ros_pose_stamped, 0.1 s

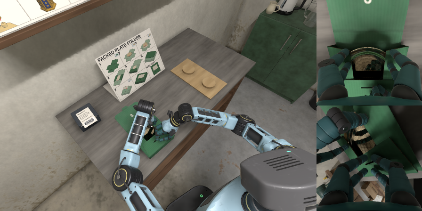R 483 48 873, 14 57 -81, -41 -71 -57, 6, tips 18 -11 131, 19 11 131, -19 11 131, -19 -11 131. L 577 82 861, 10 2 -99, 19 -98 0, 90, tips 19 53 131, 19 -52 131, -19 -53 131, -19 53 131. Base. Camera 146 249 1745, 48 -28 -83, -51 -86 0
right_pose: {position: {x: 0.4834, y: 0.0482, z: 0.8729}, orientation: {x: -0.925, y: 0.224, z: 0.000, w: 0.307}}
right_gripper: {position: 0.0057}
right_thumb: {thumb_x: 0.0182, thumb_y: -0.0107, thumb_z: 0.1311}
right_index: {index_x: 0.0186, index_y: 0.0111, index_z: 0.1310}
right_middle: {middle_x: -0.0186, middle_y: 0.0112, middle_z: 0.1313}
right_ring: {ring_x: -0.0186, ring_y: -0.0115, ring_z: 0.1312}
left_pose: {position: {x: 0.5771, y: 0.0822, z: 0.8609}, orientation: {x: -0.994, y: -0.095, z: -0.052, w: 0.006}}
left_gripper: {position: 0.0896}
left_thumb: {thumb_x: 0.0186, thumb_y: 0.0533, thumb_z: 0.1313}
left_index: {index_x: 0.0186, index_y: -0.0525, index_z: 0.1313}
left_middle: {middle_x: -0.0186, middle_y: -0.0530, middle_z: 0.1313}
left_ring: {ring_x: -0.0186, ring_y: 0.0533, ring_z: 0.1310}
base: {forward: 0.0000, left: 0.0000, turn_left: 0.000}

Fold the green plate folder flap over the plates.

right_pose: {position: {x: 0.4830, y: 0.0478, z: 0.8703}, orientation: {x: -0.925, y: 0.225, z: 0.002, w: 0.306}}
right_gripper: {position: 0.0137}
right_index: {index_x: 0.0186, index_y: 0.0186, index_z: 0.1331}
right_middle: {middle_x: -0.0186, middle_y: 0.0111, middle_z: 0.1313}
right_ring: {ring_x: -0.0186, ring_y: -0.0114, ring_z: 0.1312}
left_pose: {position: {x: 0.5771, y: 0.0832, z: 0.8565}, orientation: {x: -0.994, y: -0.096, z: -0.053, w: 0.007}}
left_gripper: {position: 0.0843}
left_thumb: {thumb_x: 0.0186, thumb_y: 0.0483, thumb_z: 0.1313}
left_index: {index_x: 0.0186, index_y: -0.0515, index_z: 0.1313}
left_middle: {middle_x: -0.0186, middle_y: -0.0515, middle_z: 0.1309}
left_ring: {ring_x: -0.0186, ring_y: 0.0503, ring_z: 0.1310}
